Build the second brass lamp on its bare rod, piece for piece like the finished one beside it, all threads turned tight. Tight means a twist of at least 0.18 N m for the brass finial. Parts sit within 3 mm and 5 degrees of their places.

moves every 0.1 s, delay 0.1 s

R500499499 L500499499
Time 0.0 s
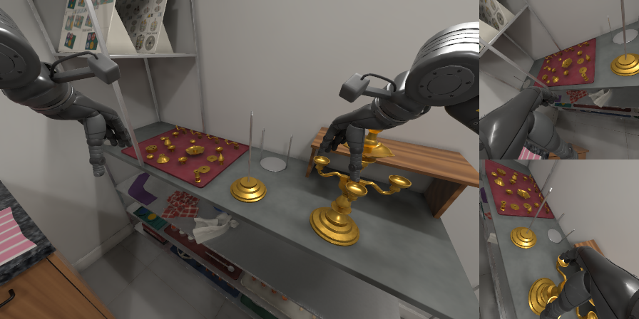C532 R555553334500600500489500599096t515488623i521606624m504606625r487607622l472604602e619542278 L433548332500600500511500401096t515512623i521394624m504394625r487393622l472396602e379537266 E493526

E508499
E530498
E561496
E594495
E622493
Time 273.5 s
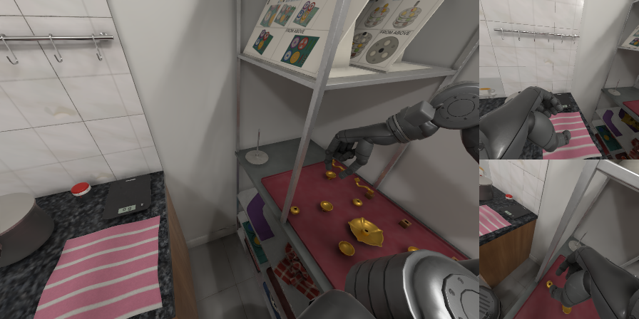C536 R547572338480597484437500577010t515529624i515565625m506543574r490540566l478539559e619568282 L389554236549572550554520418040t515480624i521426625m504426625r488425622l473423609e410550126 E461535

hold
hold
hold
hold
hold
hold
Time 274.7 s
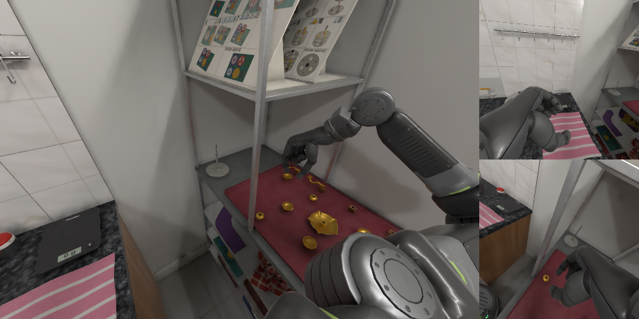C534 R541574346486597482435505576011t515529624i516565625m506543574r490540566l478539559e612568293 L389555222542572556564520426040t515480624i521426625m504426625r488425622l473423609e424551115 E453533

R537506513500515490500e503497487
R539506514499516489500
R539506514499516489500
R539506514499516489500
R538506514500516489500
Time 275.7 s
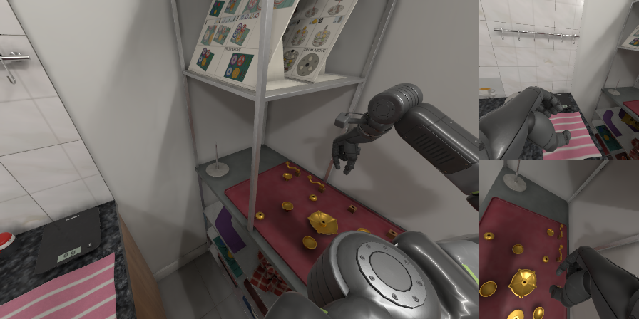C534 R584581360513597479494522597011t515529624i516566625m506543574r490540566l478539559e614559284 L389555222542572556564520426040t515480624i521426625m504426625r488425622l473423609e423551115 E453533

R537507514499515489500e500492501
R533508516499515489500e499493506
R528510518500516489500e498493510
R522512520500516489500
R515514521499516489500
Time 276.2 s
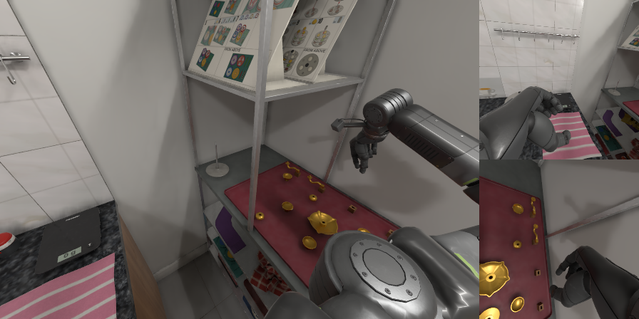C534 R602587368524593472527521594011t515529624i516566625m506543574r490540566l478539559e613555289 L388555222542572556564520426040t515480624i521426625m504426625r488425622l473423609e423551115 E453533

R507516522499516489500
R500519524500516489500
R493521526500515489500
R487523528499516489500
R482525529499516490500
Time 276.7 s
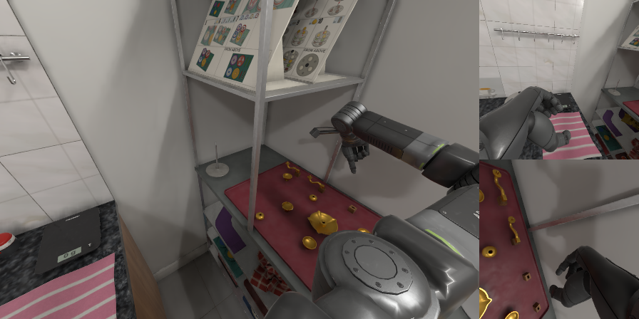C534 R602597380531587462557515581011t515529624i516566625m506543574r490540566l478539559e606552308 L389555222542572556564520426040t515480624i521426625m504426625r488425622l473423609e423551115 E453533

R479526530500516489500
R478526530500516489500
R478526529499515490500
R482524526499513491500
R487522522500511492500
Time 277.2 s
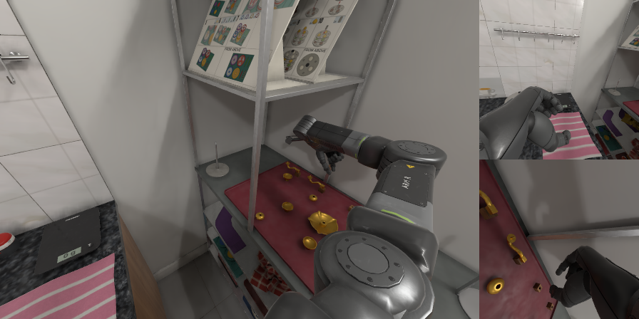C534 R592611395534580451579504562011t515529624i516566625m506543574r490540566l478539559e588558332 L389555222542572556564520426040t515480624i521426625m504426625r488425622l473423609e424551115 E453533

R494519516500507495500
R501517510
R508518508501500499500
R511521508
R509519507
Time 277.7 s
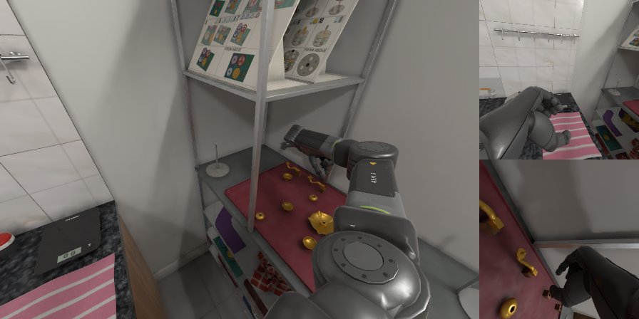C534 R594622401534579449583500556011t515529624i516566625m506543574r490540566l478539559e579563339 L389555221542572556564520426040t515480624i521426625m504426625r488425622l473423609e424551115 E453533

R506514506
R502507504
R500501501
hold
hold
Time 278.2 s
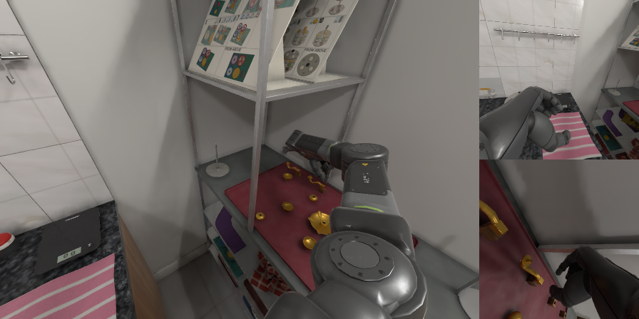C534 R596626402535579449583500556011t515529624i516566625m506543574r490540566l478539559e578564339 L389555221542572556564520426040t515480624i521426625m504426625r488425622l473423609e424551115 E453533

hold
hold
R497498500
hold
hold
hold
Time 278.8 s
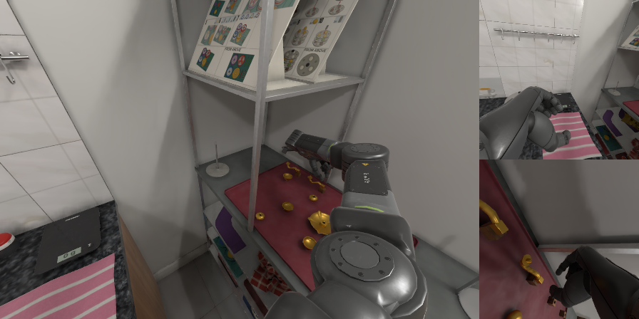C534 R596625402535579449583500556011t515529624i516566625m506543574r490540566l478539559e578564339 L389555221542572556564520426040t515480624i521426625m504426625r488425622l473423609e424551115 E453533

R499504499
R499509499
R498516499499499500500
R498520498
R498519499500499500500
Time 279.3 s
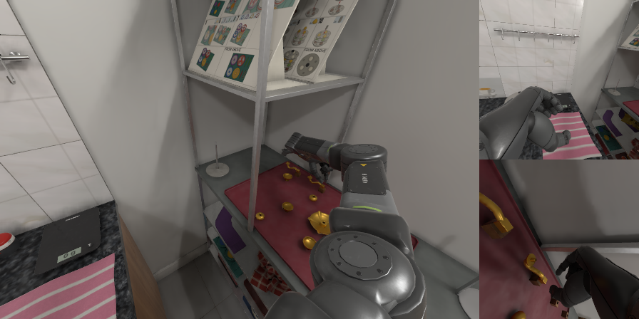C534 R596631402535579449582501557011t515529624i516566625m506543574r490540566l478539559e577566340 L389555221542572556564520426040t515480624i521426625m504426625r488425622l473423609e424551115 E453533

R498515500
R498508500
R499502500
hold
Rt500502500i500498500
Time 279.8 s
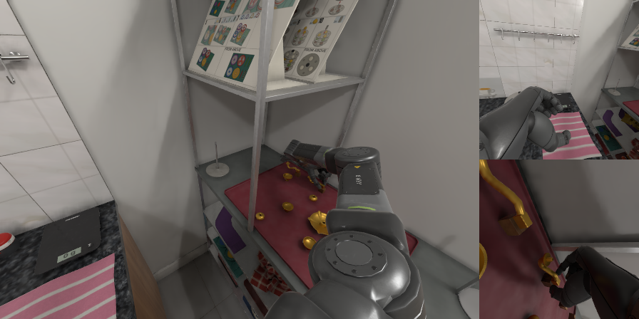C534 R596636402535579449582501558010t515529624i516565625m506543574r490540566l478539559e576568340 L389555221542572556564520426040t515480624i521426625m504426625r488425622l473423609e424551115 E453533

Rt500504500i500496500
Ri500495500
Rt500503500i500495500
Rt500503500i500495500
Rt500503500i501495500
Rt500503500i501495500
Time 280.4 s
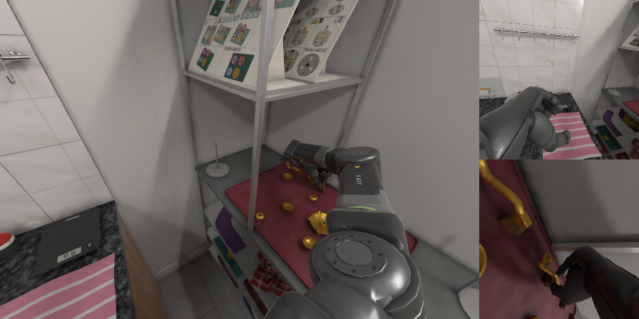C534 R596636402535579449582501558002t515534624i516559626m506543574r490540566l478539559e576568340 L389555221542572556564520426040t515480624i521426625m504426625r488425622l473423609e424551115 E453533

Rt500504499i501494498
Rt501515495i502483493m500500497r500500497l501500498
Rt503526489i505474487
Rt503529486i506472485m501500497r500500497l501500497
Rt503529486i506471485m501500497r500500497
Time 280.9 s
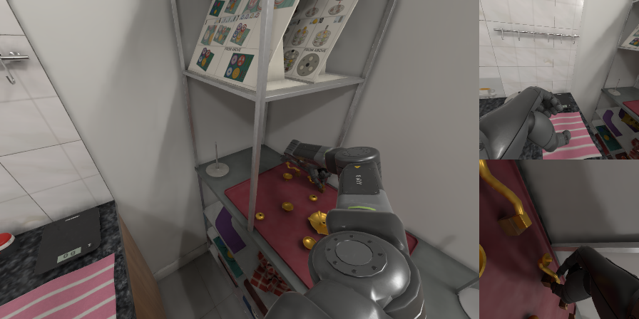C534 R596636401535579449582501558000t515536624i516556625m506543572r490540564l479539557e576568340 L389555221542572556564520426040t515480624i521426625m504426625r488425622l473423609e424551115 E453533

Rt503529487m500500497r500500497l501500498
Rm500500497r500500497l500500498
Rm500500497r500500497l500500498
R498498500
R498493500m500500497r500501497l500501498
R498486500
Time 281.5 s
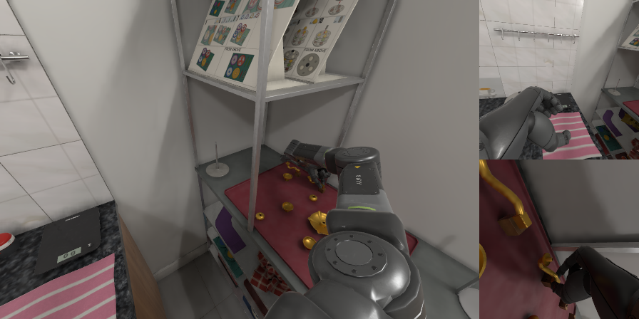C534 R596636401535579449582500558000t515536624i516556625m507544567r490540559l479539554e576567340 L389555221542572555564520426040t515480624i521426625m504426625r488425622l473423609e424551115 E453533

R499477500501500500500m500500497l500501498
R499469499
R499462499502500501500m500501498r500501499l500501499
R498459499502500501500
R493467496502500501500
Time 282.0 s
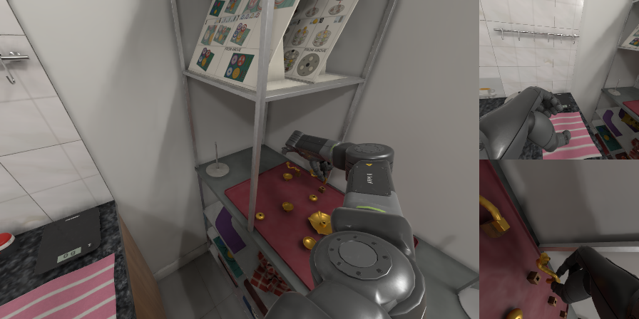C534 R596622401535580452582500558000t515536624i516556625m507544563r490541557l478541551e582562337 L389555221542572555564520426040t515480624i521426625m504426625r488425622l473423609e424551115 E453533

R488479492t504528487r499501499
R488486488501499500500
R491488486501497500500
R500485481501492501500
R509480477500487501500e532488471
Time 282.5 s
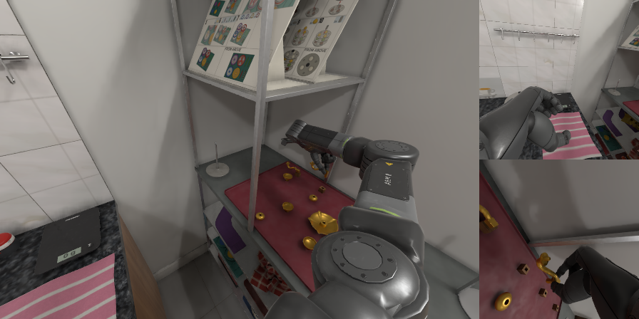C534 R591612396536582455579499561000t515536624i516556625m507545563r489542556l478541551e590558330 L389555221542572555564520426040t515480624i521426625m504426625r488425622l473423609e424551115 E453533

R515475473500483500500e536488461
R517473470499481500500
R518471469499481500500
R517471470500481500500
R514472471500481500500
